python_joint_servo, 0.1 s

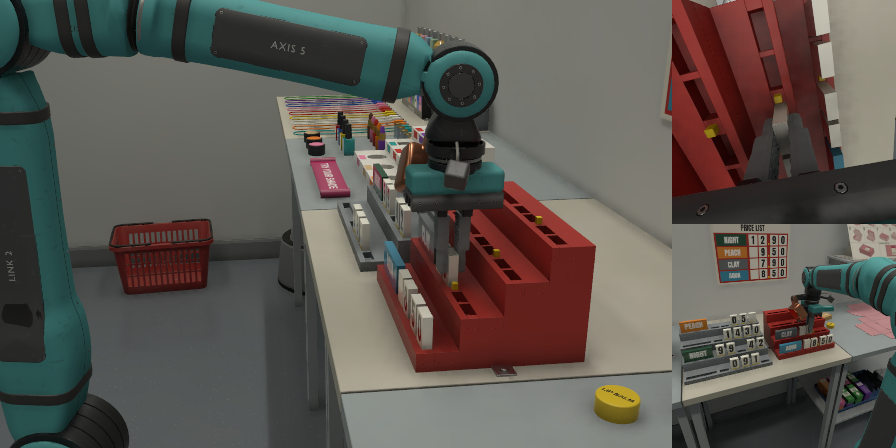R joints -7 -6 108 0 78 -100, 584 68 91, 0 0 -100, -95 -30 0, 11. Camera 624 -823 432, -19 93 -31, 98 20 -1
arm.servo_j([-0.128, -0.109, 1.889, 0.001, 1.361, -1.750])
arm.gripper.move(0.011)

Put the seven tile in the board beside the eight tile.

arm.servo_j([-0.130, -0.108, 1.888, 0.001, 1.362, -1.748])
arm.gripper.move(0.026)
